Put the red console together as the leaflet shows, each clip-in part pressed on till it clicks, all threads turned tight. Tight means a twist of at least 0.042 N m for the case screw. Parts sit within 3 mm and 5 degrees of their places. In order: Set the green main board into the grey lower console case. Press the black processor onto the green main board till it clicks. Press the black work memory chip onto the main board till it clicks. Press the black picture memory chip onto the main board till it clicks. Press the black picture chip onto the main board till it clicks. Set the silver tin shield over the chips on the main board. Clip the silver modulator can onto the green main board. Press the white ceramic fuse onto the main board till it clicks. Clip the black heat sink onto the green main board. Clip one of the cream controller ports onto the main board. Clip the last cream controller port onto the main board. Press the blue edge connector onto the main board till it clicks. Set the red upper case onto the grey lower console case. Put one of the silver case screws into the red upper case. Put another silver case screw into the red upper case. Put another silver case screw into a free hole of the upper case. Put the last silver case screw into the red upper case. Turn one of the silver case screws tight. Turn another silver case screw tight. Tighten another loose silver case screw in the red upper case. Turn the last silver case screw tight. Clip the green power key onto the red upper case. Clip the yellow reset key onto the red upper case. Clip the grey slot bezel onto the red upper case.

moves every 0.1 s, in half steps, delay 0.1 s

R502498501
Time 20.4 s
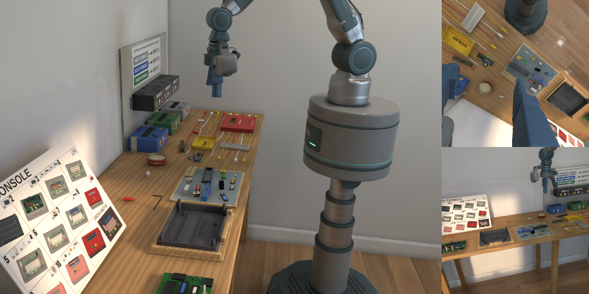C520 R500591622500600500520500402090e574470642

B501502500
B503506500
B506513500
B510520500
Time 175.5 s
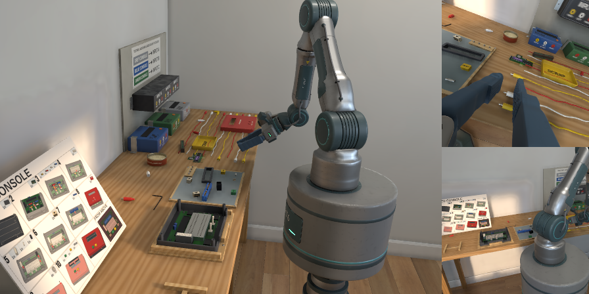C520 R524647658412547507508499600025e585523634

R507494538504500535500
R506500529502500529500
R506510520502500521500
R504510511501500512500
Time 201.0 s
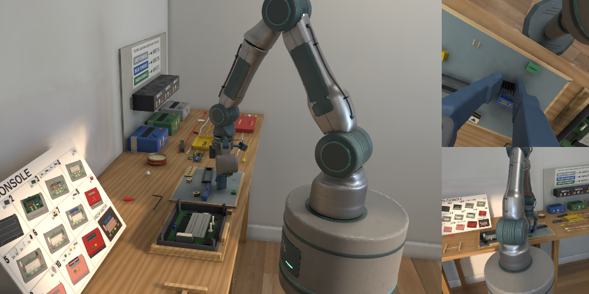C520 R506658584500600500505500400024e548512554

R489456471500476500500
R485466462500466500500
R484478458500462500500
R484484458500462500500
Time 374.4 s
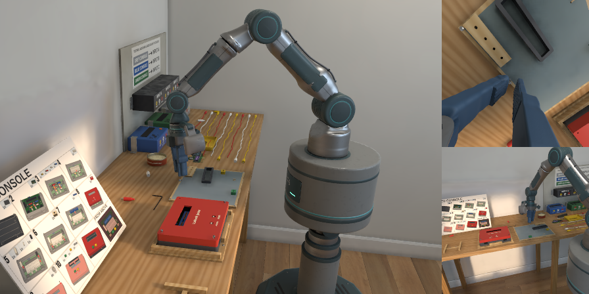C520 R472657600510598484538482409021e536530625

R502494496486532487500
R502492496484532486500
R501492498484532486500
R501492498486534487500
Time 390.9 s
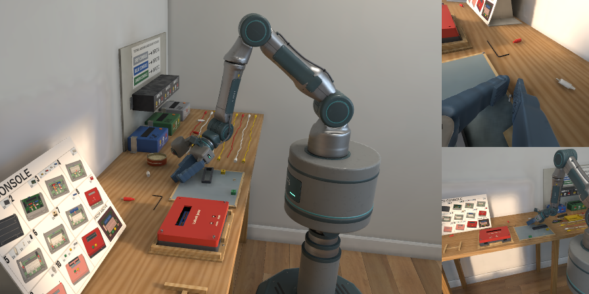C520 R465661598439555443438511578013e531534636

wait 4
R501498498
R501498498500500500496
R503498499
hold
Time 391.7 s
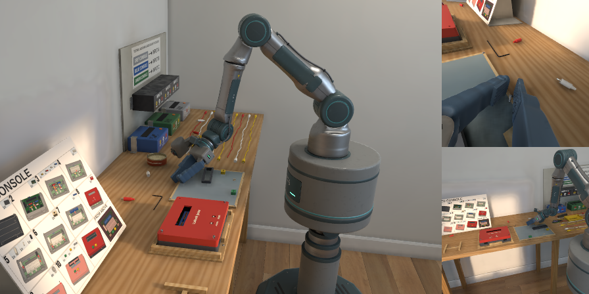C520 R464661598439555443438511578008e531534636

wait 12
R502496501
R504496502
hold
hold
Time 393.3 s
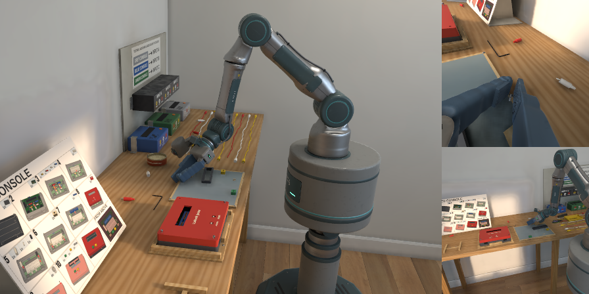C520 R465661598439555443438511578008e532534636

hold
hold
hold
hold
hold
hold
hold
R501498498
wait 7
R503496499500500500503
R503496499500500500503
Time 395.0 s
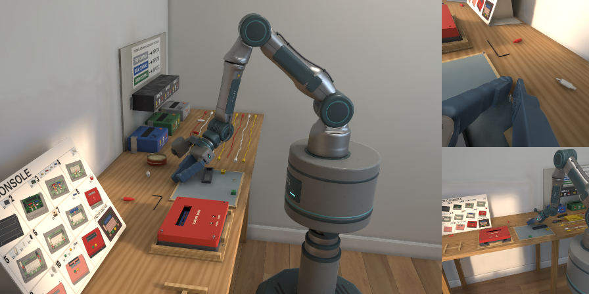C520 R465661598439555443438511578008e532534636

R502498501500500500503
R500498500500500500496
hold
hold
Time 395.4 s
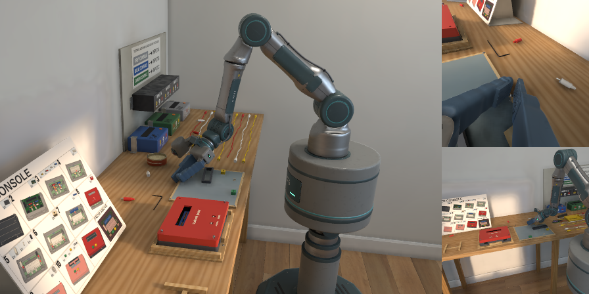C520 R465661598439556443438512578005e532534636

hold
hold
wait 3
R503496499
R503494499
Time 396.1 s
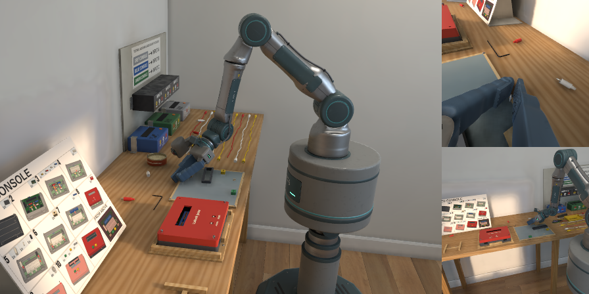C520 R465661598439556443438512578005e532534636

R502490501
R502488501
R505484504498498504500
R509482509494494508500
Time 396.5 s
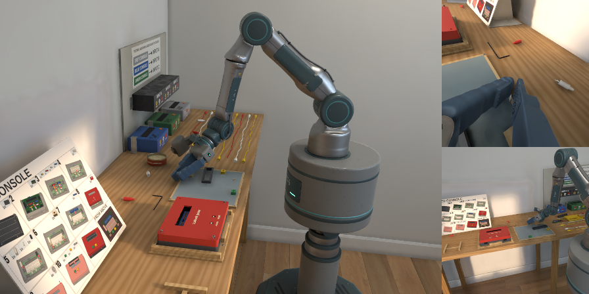C520 R465659599439555443438511577005e533532637

R513482519490486513500
R517482525487482518500
R518486528486480520500
R520488524486480520500
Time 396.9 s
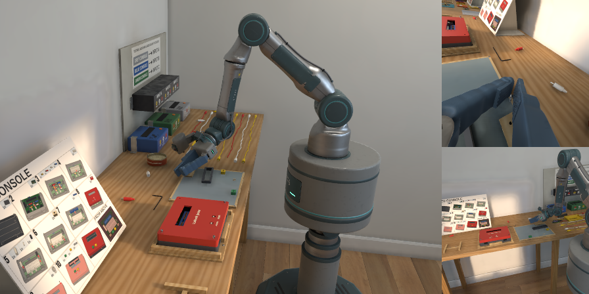C520 R468656604441543432428509569005e530536646

R520492524484480519500
R519494526484480519500
R519496526486482520500
R520496524487482518500
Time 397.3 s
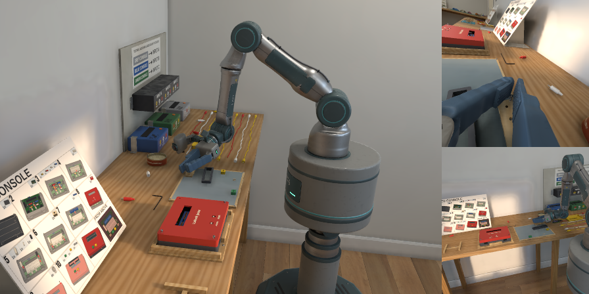C520 R471655609446527420418505557005e526544657

R516496518490486513500
R512496512493490510500
hold
hold
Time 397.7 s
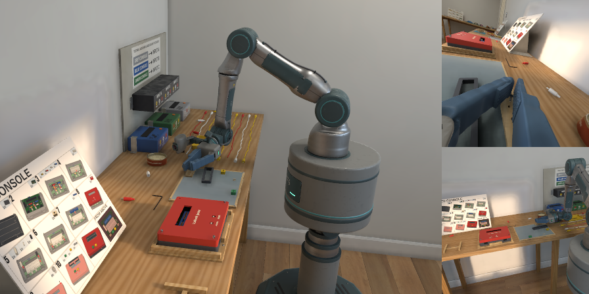C520 R474655612451519415414502551005e524549663

hold
R502498501
hold
hold
hold
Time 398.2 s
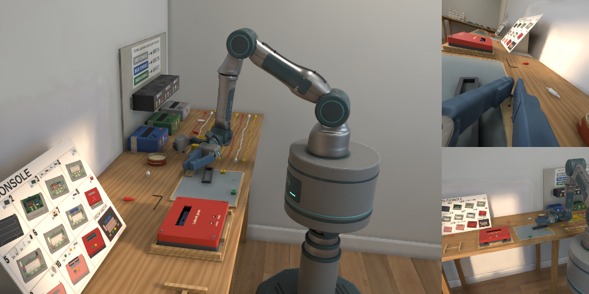C520 R474655613451519415414502551005e524549663

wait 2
R501502498
R501504498
R500506500
R502506501
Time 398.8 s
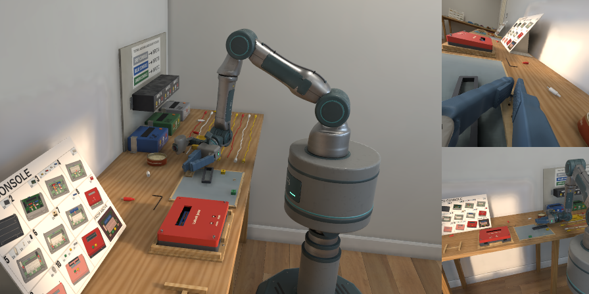C520 R473656613451519415414502551005e523550663

hold
hold
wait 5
R503500499
hold
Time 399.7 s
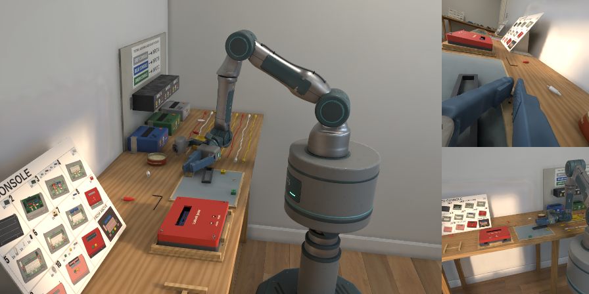C520 R473657613451519415414502551005e523551663

R504500500
R504500502
hold
R502500501
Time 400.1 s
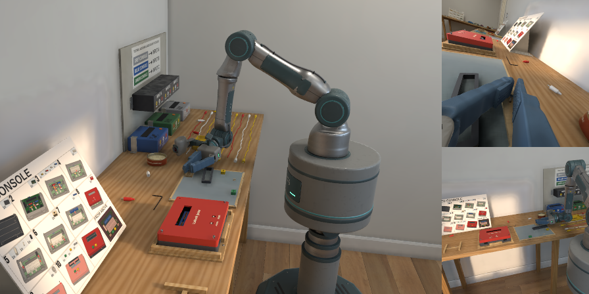C520 R474657613451519415414502551005e523551664

hold
hold
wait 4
R503500499
hold
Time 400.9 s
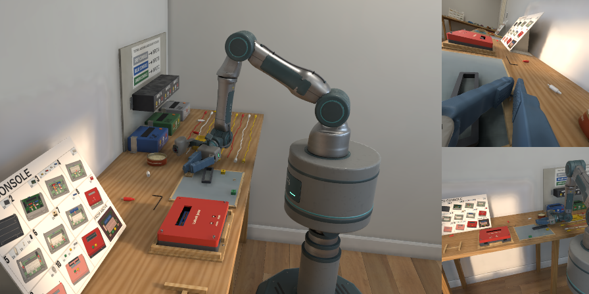C520 R474657613451519415414502551005e523551664

R504500500
hold
R505498503
hold
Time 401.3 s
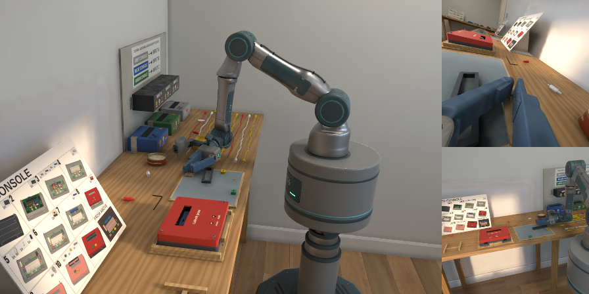C520 R474658613451519415414502551005e523551664

hold
hold
hold
hold
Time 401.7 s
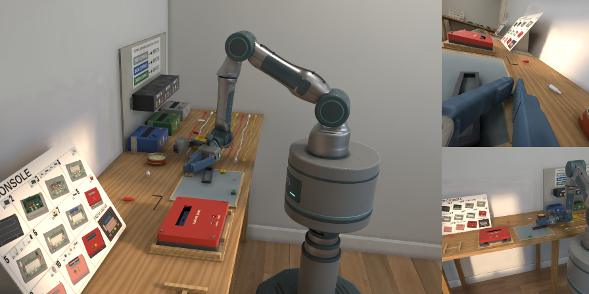C520 R474657614451519415414502551005e523551664

hold
hold
hold
R503496499
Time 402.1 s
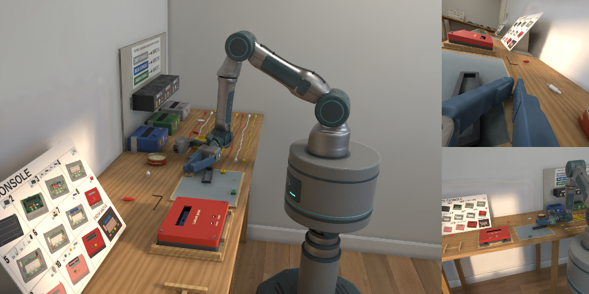C520 R474657614451519415414502551005e523551664

hold
R504494502
hold
hold
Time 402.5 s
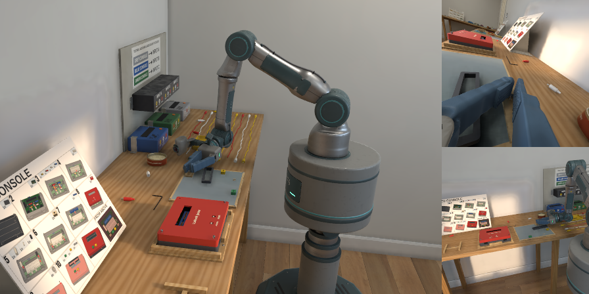C520 R474657614451519415414502551005e523551664

hold
hold
hold
hold
hold
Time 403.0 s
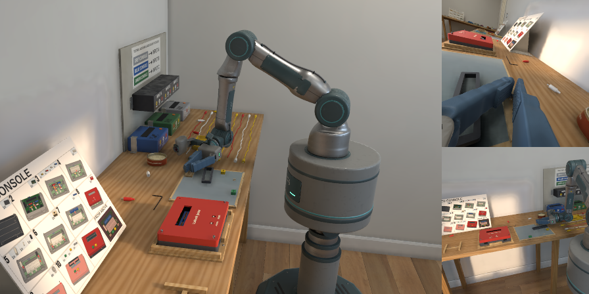C520 R474657614451519415414502551004e523551664

R503496499
hold
R504498502
R504498502
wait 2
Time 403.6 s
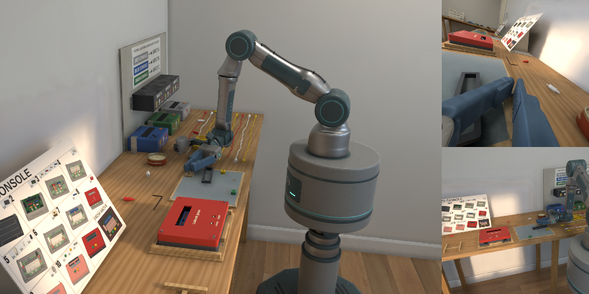C520 R474657615451519415414502551004e523551665

hold
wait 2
R503498499500500500507
hold
hold
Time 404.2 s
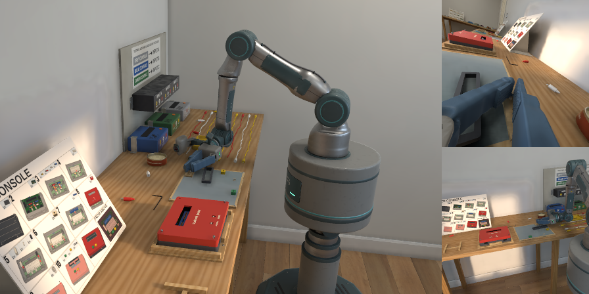C520 R475657615451519415414502551012e523551665

hold
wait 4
R500498500
hold
hold
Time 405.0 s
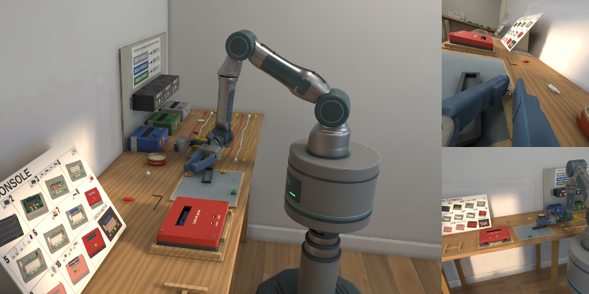C520 R474657615451519415414502551013e523551665

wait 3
R503490499
R503484499500502500500
R501486498503510499500
R496492498506518496500
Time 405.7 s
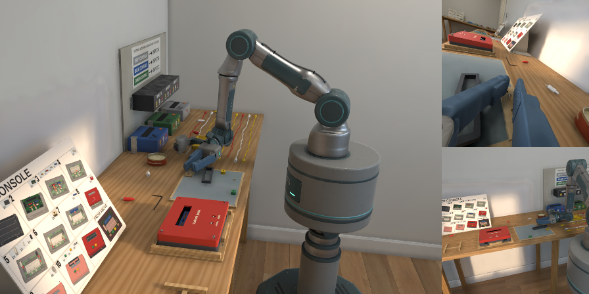C520 R474655615450519416414502552013e525548664

R495494497507526494500
R494498499508532493500
R496498500510536493500
R496500500510534493500
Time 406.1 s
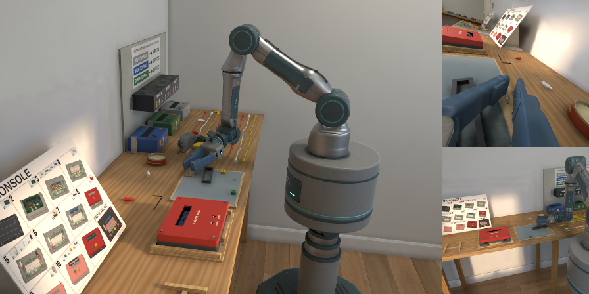C520 R473655615435526429427503568013e527543657

R496500500510532493500
R497502501507528494500
R500504500506520496500
R500506500503510497500
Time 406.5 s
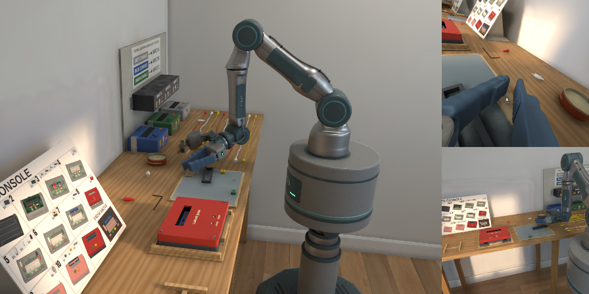C520 R472656615422533446443501582013e528539649

R500502500503504499500
hold
hold
hold
